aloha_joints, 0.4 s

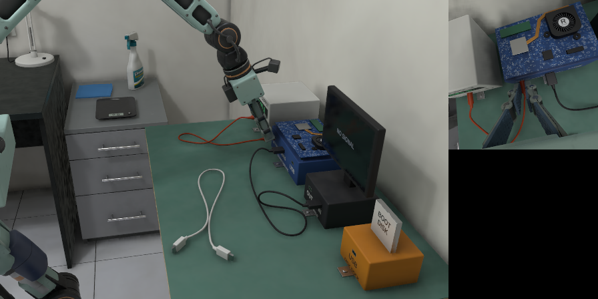R joints -11 44 -7 90 3 23 10, 694 63 60, 42 -1 -91, -8 -100 -3, 10. Torso joints 364. Base. Camera 272 -929 587, 26 84 -47, 96 -30 1
[-0.196, 0.760, -0.114, 1.564, 0.050, 0.393, 0.174, 0.07, 0.364, 0.000, 0.000, 0.000]

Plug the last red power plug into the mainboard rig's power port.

[-0.099, 0.788, -0.026, 1.524, 0.094, 0.381, 0.114, 0.00, 0.364, 0.000, 0.000, 0.000]
